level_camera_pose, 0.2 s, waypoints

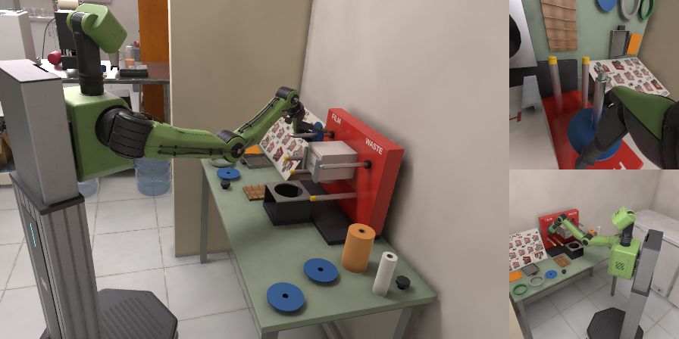R 285 512 1366, 90 43 -1, -29 65 71, 96, tips 15 -11 123, 21 102 126, 4 103 125, -12 98 122. Base. Camera 775, 3 44 90, 100 -8 0
R571628591590543499471565571096t500500500i500500500m500500500r500500500 B500500500

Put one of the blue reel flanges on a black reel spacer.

R576628593591542499471565570084t498508502i500498501m500495500r500497501
